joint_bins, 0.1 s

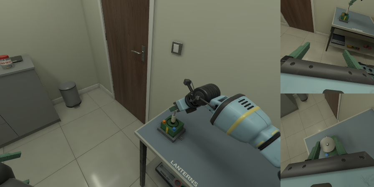R joints 85 11 -69 61 -115 58 -1, 666 7 182, 42 44 -79, 73 -69 0, 45. L joints -36 15 67 136 -79 73 -55, 201 448 199, 76 -37 -53, -45 -89 -4, 110. Torso joints 489. Base. Camera 134 27 628, 77 25 -58, 31 -95 0

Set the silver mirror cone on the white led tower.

126 128 127 127 127 125 127 84 128 128 128 128 128 128 128 255 128 128 128 128
